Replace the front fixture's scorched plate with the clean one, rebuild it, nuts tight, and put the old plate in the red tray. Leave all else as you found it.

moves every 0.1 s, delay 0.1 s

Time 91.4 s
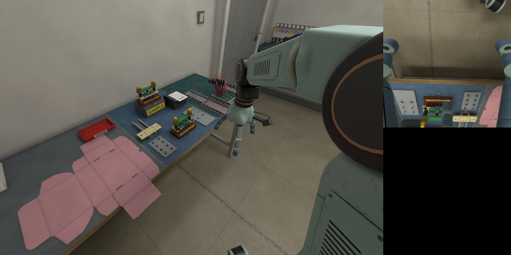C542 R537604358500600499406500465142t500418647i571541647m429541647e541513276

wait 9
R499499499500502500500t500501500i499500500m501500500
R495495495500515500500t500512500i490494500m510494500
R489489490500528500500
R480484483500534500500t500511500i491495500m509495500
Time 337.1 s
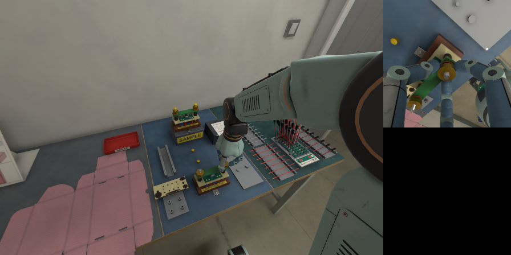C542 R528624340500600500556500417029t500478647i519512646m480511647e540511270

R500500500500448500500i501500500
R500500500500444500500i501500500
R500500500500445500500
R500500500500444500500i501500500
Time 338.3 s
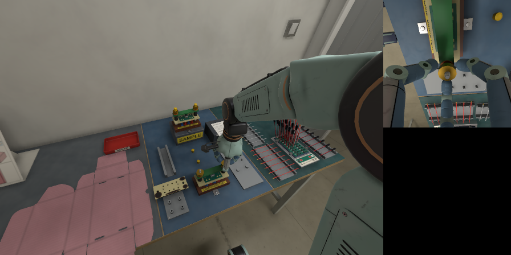C542 R528624340500600500522500597032t500476647i521512646m479512647e540511270

R500500500500443499500
R500500500500443499500
R500500500500444500500
R500500500500443500500
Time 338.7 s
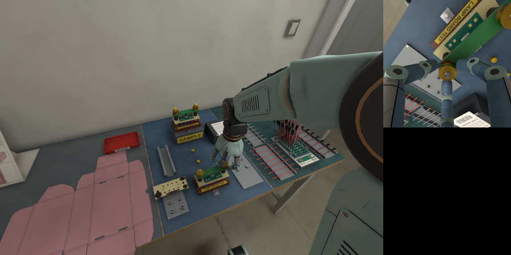C542 R528624340501600500443500582032t500476647i521512646m479512647e540511270

R500500500500443500500
R500500500500444499500
R501500500501445499500
R500500500500443500500
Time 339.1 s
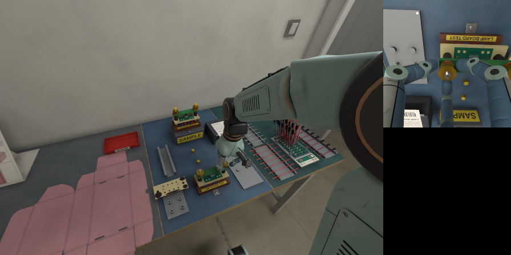C542 R528624340500600500400500501032t500476647i521512646m479512647e540511270

R500500500500444500500
R500501500500443500500
R500500500500444499500
R500500500500444499500
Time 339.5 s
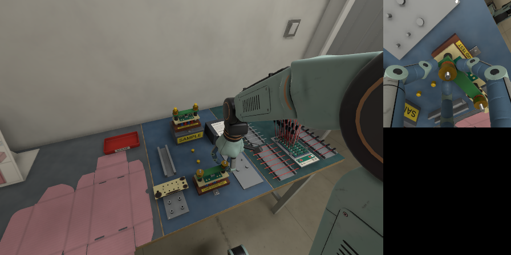C542 R528624340499600500433500426032t500476647i521512646m479512647e540511270

R500500500500448500500
R500500500500467500500
hold
hold
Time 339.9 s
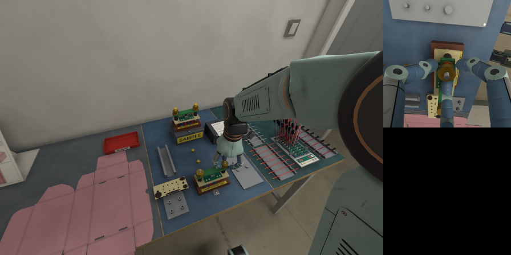C542 R528624340500600499496499400032t500476647i521512646m479512647e540511270

hold
R500500500500502500500t500505500i496498500m505498500
R500500500500503500500
R500500500500504500500t500505500i496498500
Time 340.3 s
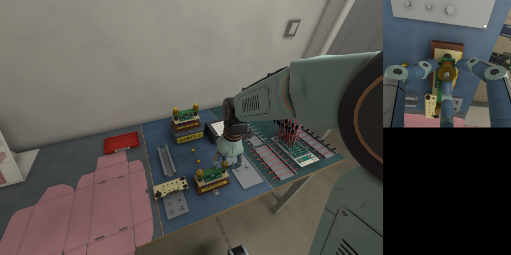C542 R528624340500600500497500400031t500477647i521512646m480511647e540511270

R500500500500505500500t500505500i496497500m501500500
R500500500500508500500t500501499i499499499m502499499
R500500500500513500500t500505497i494497497m507495496
R500500500500524501500t500508496i490495495m511492494
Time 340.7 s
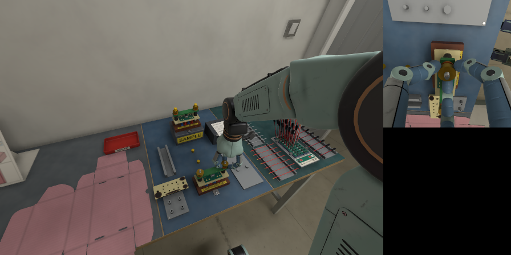C542 R528624340500600500488500401024t500481647i518510647m483511647e540511270

R500500500500536501500m510492495
R501500500500546500500
R500500500500552500500t500508497
R500500500500555500500i490495495m510491494
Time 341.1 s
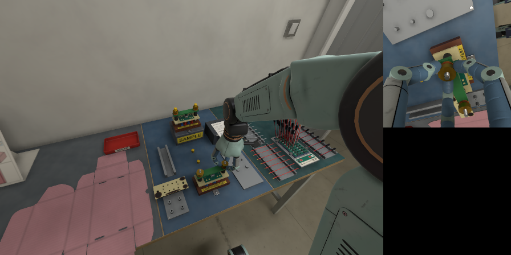C542 R528624340499600500442500418022t500482646i516510646m484511646e540511270

R500500500500556500500t500509496i488494495m512490494
R500500500500555500500t500510496i487493494m513489493
R501500500500557501500
R501500500500557501500
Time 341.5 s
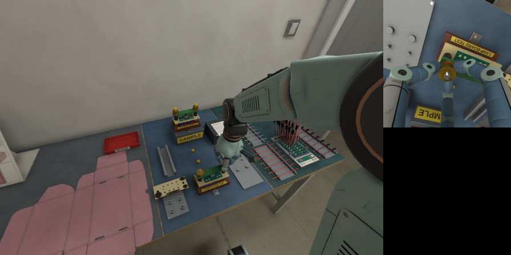C542 R528624340500600501401500487021t500482646i516509646m484511646e540511270

R501500501500557500500m512489493
R500500501499556500500
R501500500500555501500
R501500500500555501500
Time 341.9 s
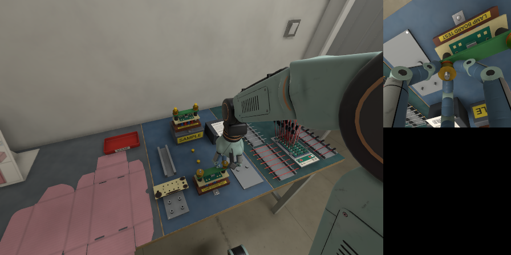C542 R528624340501600500425500566021t500481647i516509646m485510646e540511270

R501500500500556500500
R501500500500557500500
R500500500500557501500
R500500500500556501500
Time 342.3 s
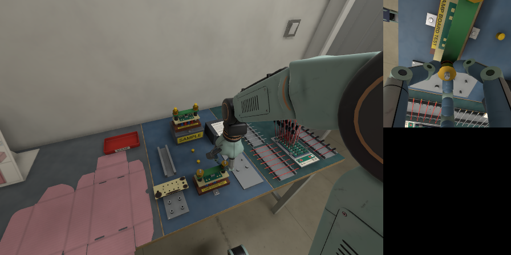C542 R528624340501600500498500600021t500481647i517509646m485510646e540511270

R501500500500556500500
R500500500500556500500t500511495i487495493m511489493
R500500500500555501500
R501500500500556501500
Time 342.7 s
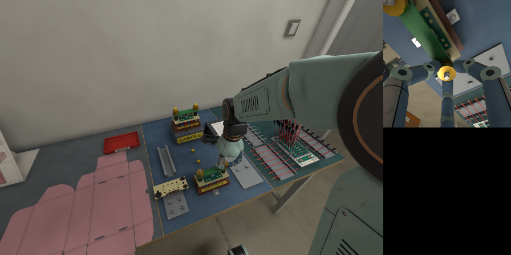C542 R528624340501600500572500569021t500481647i516509646m485510646e540511270

R500500500500557500500
R500500500500556500500
R500500500500556500500
R500500500500557500500
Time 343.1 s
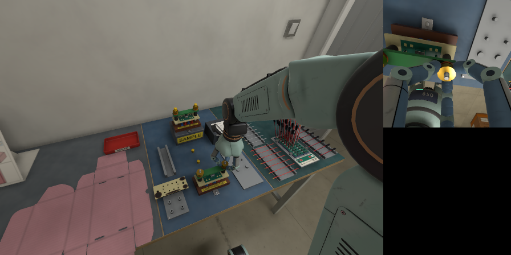C542 R528625340500600500600500493021t500481647i515510646m484509646e540511271

R500500500500557500500
R500500500500557501500
R500500500500552500500i489493494
R500500500500533500500
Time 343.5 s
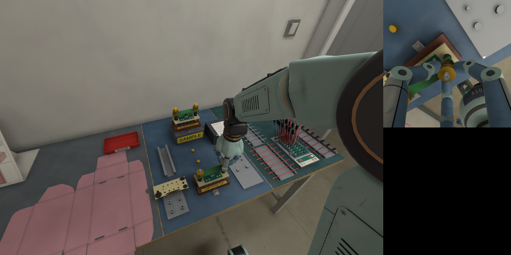C542 R528625340499600499561500421021t500481647i515510646m484509646e540511271

R500500500500512500500
hold
hold
R500499501500498500500t500508496i492495496m509492495
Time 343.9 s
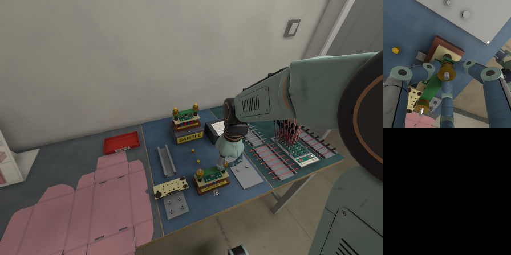C542 R528625340499600500535500406021t500481647i515510646m484509646e540511270

R500499501500496500500t500503499i497498499m503497499
R500500500500492500500t500499500i501500500m499500500
R500500500500487500500t500497500i503501500m498502500
R500500500500476500500t500496500i504501500m497502500
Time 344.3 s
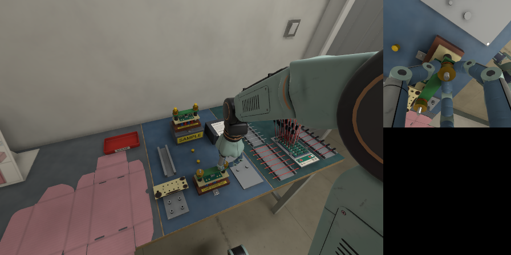C542 R528625340499600500541500409023t500480647i516511646m482510647e540511271

R500500500500464499500
R500500500501454499500i501500500m498501500
R500500500500448500500t500499500i501501500
R500500500500445500500t500499500
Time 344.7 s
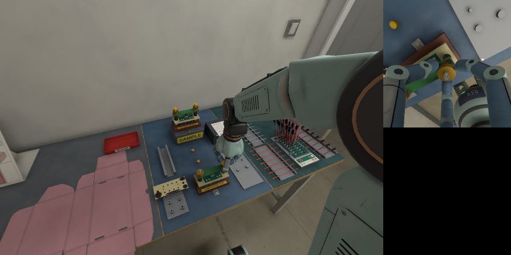C542 R528624340500600500580500440030t500477647i520511646m480511647e540511270

R500500500500445500500
R500500500500443500500i501500501
R500500500500443500500
R500500500500443500500
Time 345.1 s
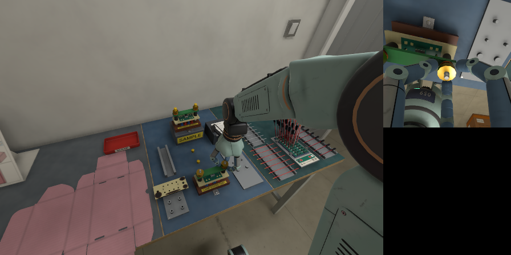C542 R528624340500600499598500518032t500476647i520512646m479512647e540511271

R500500500500444499500
R500500500501444499500
R500500500500443500500
R500500500500445500500
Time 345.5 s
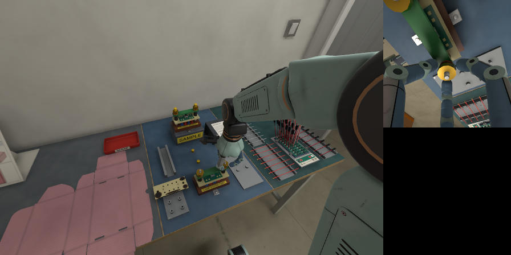C542 R528624340501600500551499586032t500476647i521512647m479512647e540511270

R500500500500443500500
R500500500500444499500
R500500500500444499500
R500500500500444500500
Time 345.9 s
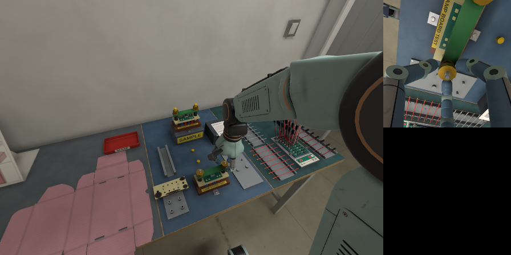C542 R528624340500600500470500596032t500476647i521512647m479512647e540511270

R500500500500444500500
R500500500500443499500
R500500500500443499500
R500500500500443500500
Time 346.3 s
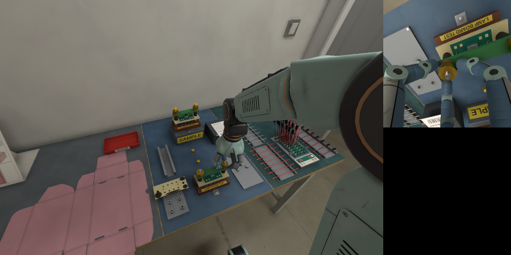C542 R528624340500600500409500542032t500476647i521512647m479512647e540511270

R500500500500443500500
R500500500500443499500
R500500500500444499500
R500500500500444500500
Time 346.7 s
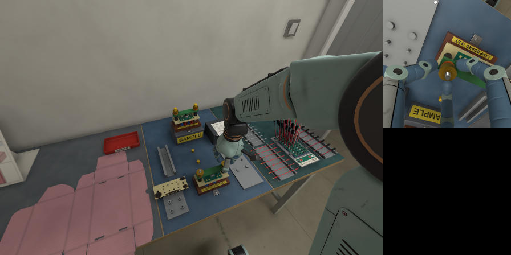C542 R528624340500600500409500459032t500476647i521512647m479512647e540511270

R500500500500444500500
R500500500501443500500
R500500500501447500500
R500500500500467500500
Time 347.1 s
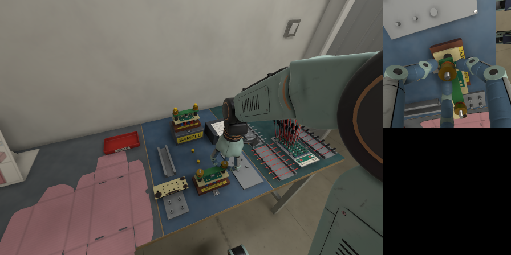C542 R528624340500600500469500405032t500476647i521512647m479512647e540511270

hold
hold
hold
R500500500500502500500t500505500i495497500m505497500
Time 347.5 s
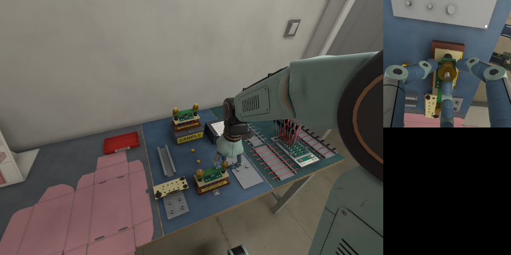C542 R528624340499600500498500400032t500476647i521512647m479512647e540511270

R500500500500503500500
R500500500500504500500t500505500i495497500m505497500
R500500500500505500500t500506500i494497500m501500500
R500500500500508500500t500504498i495497497m505497497
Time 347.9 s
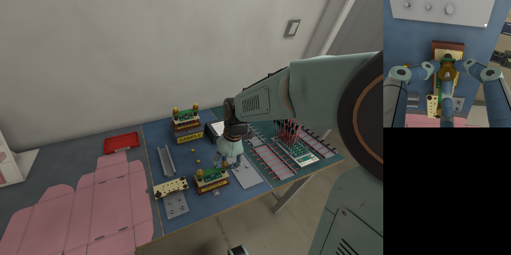C542 R528624340499600500494500400025t500480647i517510647m482510647e540511270

R500500500500513500500t500507496i490495494m510494494
R500501499500524500500t500507496i489494493m512492494
R500500500500536500500i489495495m510493495
R500499500500546500500i489497495
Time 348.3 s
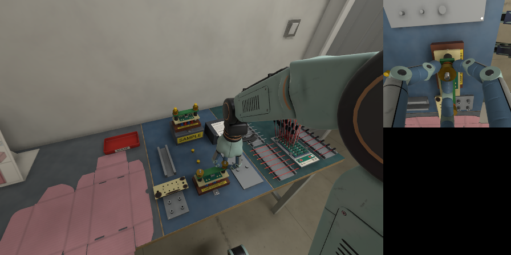C542 R528625340499600500478500402022t500481646i517508647m484510646e540511270

R500500500500552500500t500508497i488497495m510493495
R500500500500554500500t500509496i486496494m511492494
R500499500500556501500t500510496i485495493m513491493
R500499500500556501500i484494493m513490493
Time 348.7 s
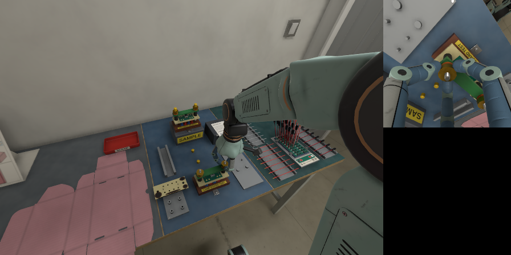C542 R528625340500600500414500448022t500481646i517508647m484510646e540511270

R500500501500556500500
R500500501500556500500i484495493
R500499501500556501500
R500499501500556501500
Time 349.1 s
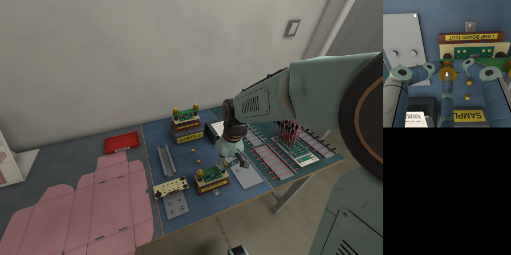C542 R528625340500600501404500529021t500482646i517508647m484510646e540511270

R500500501500557501500
R500500501500556500500
R501500501500557500500
R501500501500557501500
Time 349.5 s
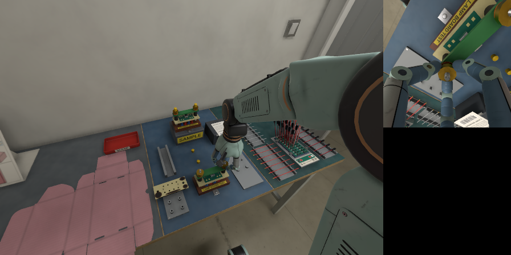C542 R528625340500600500457500590021t500481646i516508647m484510646e540511270

R501499501500556501500
R501500501500555500500
R501500500500556500500t500510495i484496492
R501499500500557501500
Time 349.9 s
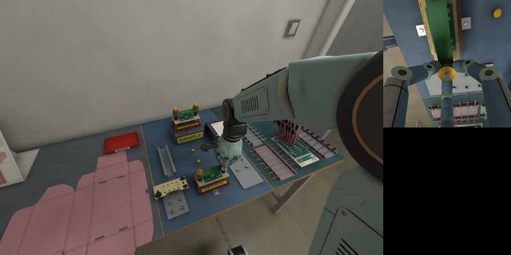C542 R528625340501600500538500592021t500481647i516508647m484509646e540511271

R501500500500557501500
R501500500500555500500
R501499500500556500500
R501499500500555500500
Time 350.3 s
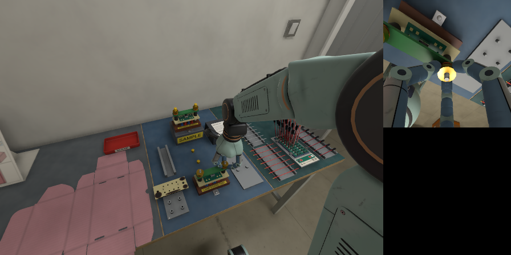C542 R528625340500600500595500533021t500481646i516508646m483509646e540511271

R501500499500556500500
R501500499500556501500
R501499499500556501500
R500499500500557500500t500511495i485497493m513491493
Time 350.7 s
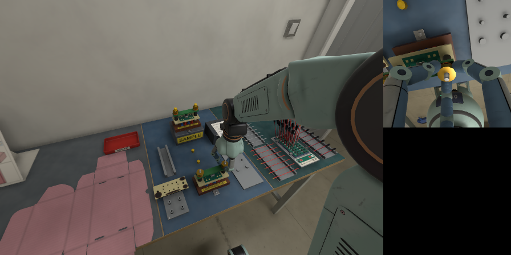C542 R528625340500600500588500453021t500481646i516508646m483509646e540511271

R500500500500552500500
R500500500500534500500
hold
R500499500500502500500
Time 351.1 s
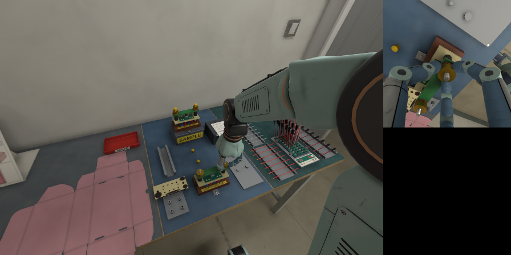C542 R528625340500600500537500407021t500481646i515509646m483509647e540511271

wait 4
R499499499
hold
hold
R500499499500498500500t500508497i489496495m511493495
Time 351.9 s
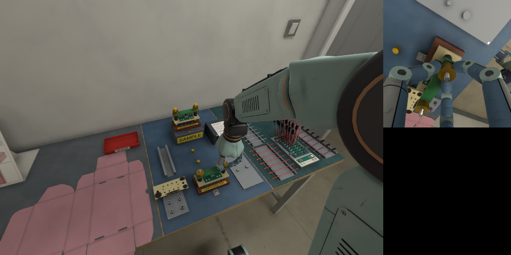C542 R528625340500600500535500406021t500481646i515509646m483509647e540511270

R500499499500496500500t500503499i496499499m504498499
R500499499500492500500t500499500i501501500m499501500
R500499500500487500500t500497500i503502500m497502500
R500499500500476500500t500497499i503502499m497502499
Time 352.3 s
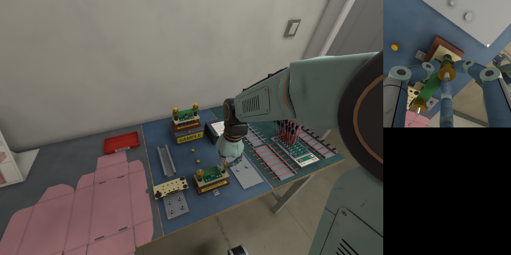C542 R528625340500600500544500410024t500479647i516510647m481509647e540511270

R500500500500465499500
R500500500500454499500t500499500i503501500
R500500500500448500500t500499500m499501500
R500500500500444500500t500499501
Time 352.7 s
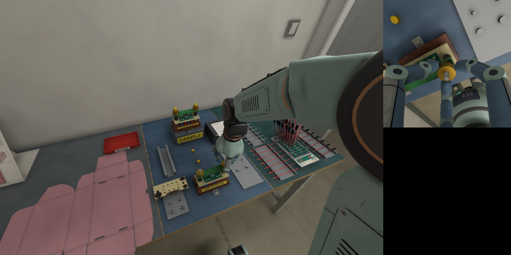C542 R528625340500600500585500448030t500477646i519512646m479511646e540511271

R500500500500443500500m500501500
R500500500500444500500
R500500500500444500500i501500500
R500500500500444499500
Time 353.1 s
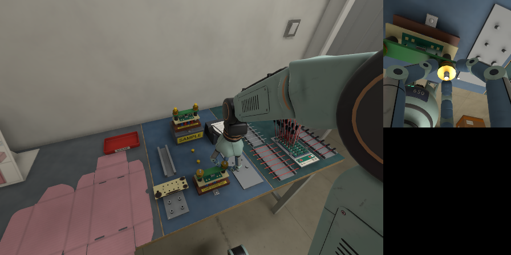C542 R528625340500600500596500529032t500476647i520512646m479511646e540511271

R500500500500444499500
R500500500500443500500
R500500500500443500500
R500500500500443500500
